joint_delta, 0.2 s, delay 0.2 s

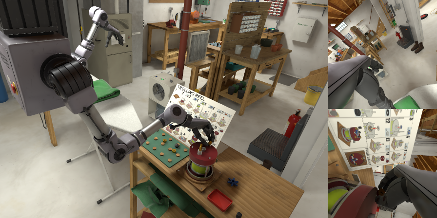R joints 15 6 89 -42 -62 -11, 556 -453 158, 0 -80 -60, 100 -2 2, 18, tips 15 30 125, 22 63 125, 5 63 126, -11 41 65, -27 37 59. L joints 53 27 97 28 -112 3, 593 425 416, 0 0 -100, -100 0 0, 96, tips 15 12 123, 26 -105 124, 5 -106 125, -16 -106 122, -40 -102 103. Torso joints 804. Base. Camera -188 -869 805, 61 61 -51, 73 -68 7

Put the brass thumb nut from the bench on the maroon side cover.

R500500500500500500483t501517495i500494498m500493497r500500497l500500497 Lt500500500 B500500500
